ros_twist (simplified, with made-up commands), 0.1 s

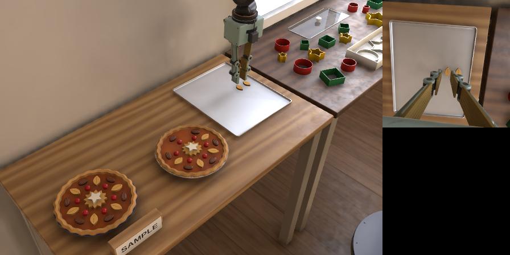R 270 -796 69, 1 1 -100, -100 8 -1, 28. Camera 1292 67 998, -49 -55 -67, -74 67 -1

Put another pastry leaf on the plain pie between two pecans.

twist: {linear: {x: -0.001, y: 0.001, z: -0.035}, angular: {x: -0.10, y: -0.01, z: 0.19}}
gripper: {position: 0.028}
